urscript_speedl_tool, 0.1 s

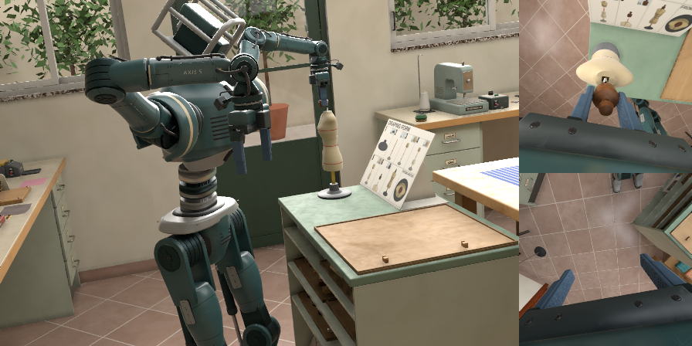R -44 297 1334, 0 100 0, 47 0 88, 110. L 216 329 2410, 1 100 0, 10 0 -99, 38. Base. Camera 714, -3 24 97, 99 11 0

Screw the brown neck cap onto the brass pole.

speedl(in_tool([0.000, 0.000, 0.000, 0.00, 0.00, 0.00]), a=5) # right
rq_move(0) # right
speedl(in_tool([0.037, -0.003, -0.001, 0.00, 0.00, 0.00]), a=5) # left
rq_move(255) # left
set_base([0.000, 0.000, 0.00])
